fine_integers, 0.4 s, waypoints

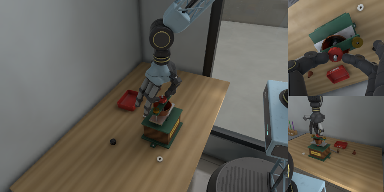R 575 128 204, 0 0 -100, 61 80 0, 28, tips 0 -28 158, 30 94 176, 0 23 160, -30 99 175. Camera 366 763 767, 32 -70 -63, -93 -37 -6
57452,12763,20419,10029,29759,-55,2755,0,-2753,15809,3034,9442,17623,0,2332,16035,-3034,9949,17479

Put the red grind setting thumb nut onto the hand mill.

57485,12784,19315,10026,29757,-49,1221,0,-2209,15583,3034,9406,17639,0,1550,15692,-3034,9921,17494
